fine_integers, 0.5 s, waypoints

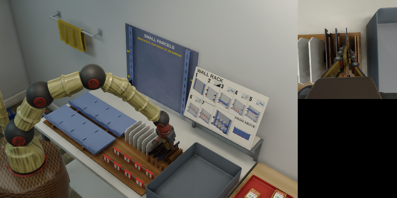R 754 -87 88, 31 14 -94, 41 -91 0, 3. Camera 93 -1260 1425, 33 73 -60, 91 -41 1
75379,-8737,8791,-29534,-6371,-5142,256

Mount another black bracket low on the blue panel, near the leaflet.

75754,-8028,20232,-29630,-6130,-5233,0
